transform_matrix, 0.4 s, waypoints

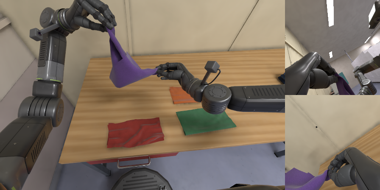R 456 -111 1079, 40 89 -21, 91 -41 0, 0, tips 15 46 122, 20 58 125, 4 56 125, -12 52 121, -28 53 109. L 461 50 1246, -41 -83 -37, 16 34 -93, 0, tips 15 -42 125, 20 -54 127, 5 -44 123, -12 -47 122, -28 -49 109. Base. Head -6 49. Camera 86 -9 1389, 63 -7 -77, -10 -99 0
right matrix: 0.084 0.914 0.398 0.456 0.190 -0.407 0.894 -0.111 0.978 0.001 -0.208 1.079; gripper: 0.000; thumb: 0.015 0.046 0.122; index: 0.020 0.058 0.125; middle: 0.004 0.056 0.125; ring: -0.012 0.052 0.121; little: -0.028 0.053 0.109
left matrix: -0.899 0.158 -0.408 0.461 0.437 0.340 -0.832 0.050 0.008 -0.927 -0.375 1.246; gripper: 0.000; thumb: 0.015 -0.042 0.125; index: 0.020 -0.054 0.127; middle: 0.005 -0.044 0.123; ring: -0.012 -0.047 0.122; little: -0.028 -0.049 0.109
base: 0.000 0.000 0.000
head: -0.100 0.849

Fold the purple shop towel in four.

right matrix: 0.084 0.913 0.398 0.455 0.190 -0.407 0.893 -0.111 0.978 0.001 -0.208 1.079; thumb: 0.017 0.059 0.115; index: 0.020 0.046 0.121; middle: 0.004 0.050 0.122; little: -0.028 0.054 0.109
left thumb: 0.018 -0.068 0.114; index: 0.020 -0.035 0.120; middle: 0.004 -0.042 0.122
